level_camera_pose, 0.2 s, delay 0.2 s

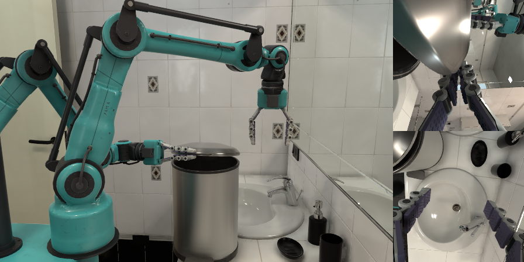R 228 207 929, 2 99 10, 98 0 -18, 90. L -24 252 950, 92 -5 -38, 3 -98 20, 4. Camera 659, 0 18 98, 100 1 0
R557552482502599510598500482090 L494563488592495462503402520004

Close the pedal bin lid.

L494575486592499461500400502000
